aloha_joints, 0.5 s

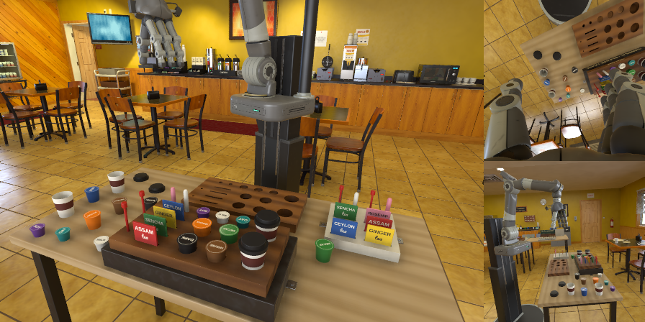R joints 4 8 7 95 -29 92 -114, 548 22 462, 0 0 -100, 0 100 0, 152, tips 0 -92 176, 30 90 178, 0 90 178, -30 90 178. Torso joints 846. Base. Camera 984 869 478, -64 -68 -36, -73 69 1
[0.066, 0.143, 0.124, 1.654, -0.498, 1.609, -1.989, 1.00, 0.000, -0.092, 0.176, 0.030, 0.090, 0.178, 0.000, 0.090, 0.178, -0.030, 0.090, 0.178, 0.846, 0.000, 0.000, 0.000]

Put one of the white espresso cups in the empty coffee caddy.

[0.068, 0.127, 0.123, 1.668, -0.493, 1.605, -1.991, 1.00, 0.000, -0.092, 0.176, 0.030, 0.090, 0.178, 0.000, 0.090, 0.178, -0.030, 0.090, 0.178, 0.846, 0.046, 0.002, 0.079]
